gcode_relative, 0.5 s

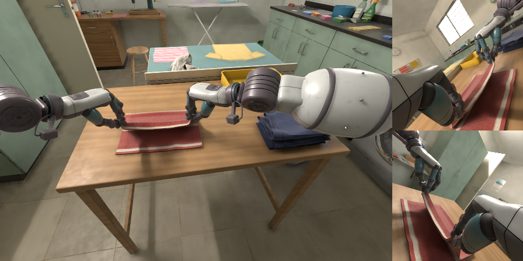R 739 -85 97, 31 28 -91, 67 61 42, 0, tips 21 47 154, 31 63 155, 4 59 153. L 751 157 98, 29 -31 -91, -62 66 -42, 0, tips 18 -44 153, 30 -61 155, 7 -63 155. Base. Head -10 42. Camera 258 -14 465, 73 -13 -67, -17 -99 0

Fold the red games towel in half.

T1 G91 G1 X-28.7 Y-0.4 Z-39.3 A2.4 B-2.8 C-0.2 S0.0
T2 G91 G1 X-27.6 Y0.2 Z-39.3 A-2.5 B-2.5 C-0.4 S0.0
